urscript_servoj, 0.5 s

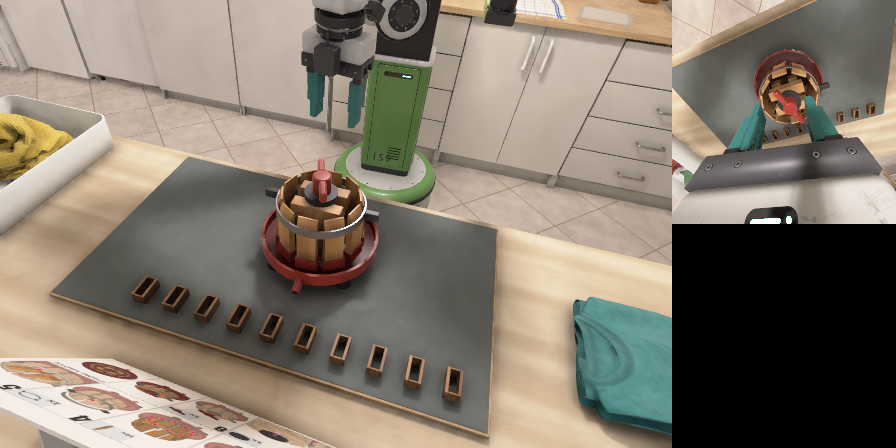R joints 68 109 -68 133 118 -93 81, 701 -38 283, 0 0 -100, 21 98 0, 56. Torso joints 383. Base. Camera 1292 97 614, -71 -15 -69, -24 97 5
servoj([1.1857, 1.8947, -1.1889, 2.3162, 2.0666, -1.6153, 1.4165])
rq_move(103)
set_torso([0.383])
set_base([0.000, 0.000, 0.0000])

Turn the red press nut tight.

halt
